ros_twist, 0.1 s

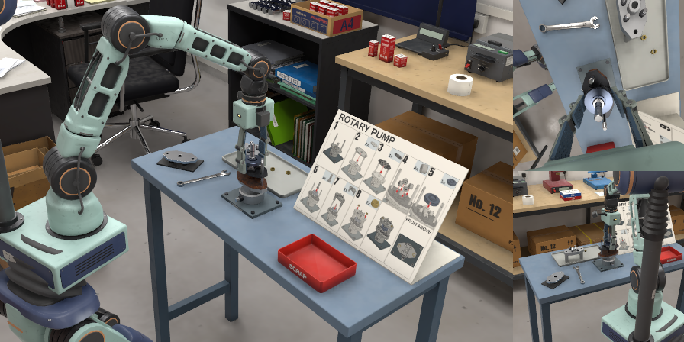R 471 -210 130, 0 1 -100, 97 -25 0, 58. Base. Camera -782 -1147 981, 70 52 -49, 60 -80 2

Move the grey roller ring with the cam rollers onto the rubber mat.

twist: {linear: {x: 0.009, y: 0.000, z: 0.144}, angular: {x: 0.00, y: 0.00, z: 0.00}}
gripper: {position: 0.045}
cmd_vel: {linear: {x: 0.000, y: 0.000}, angular: {z: 0.00}}
